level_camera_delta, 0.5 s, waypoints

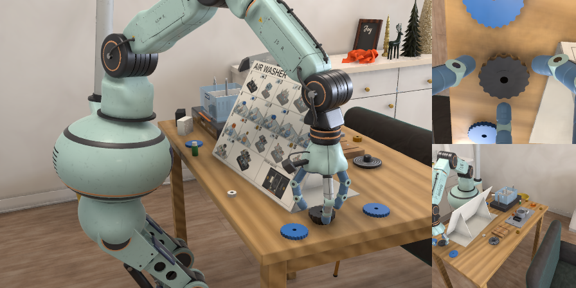R 202 464 879, 0 100 0, 2 0 100, 65, tips 0 -41 147, 35 20 146, -35 20 147. Base. Camera 496, -1 34 94, 100 4 0

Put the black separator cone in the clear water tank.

R500505500499501500492t500505500i496498500m504498500 B500500500
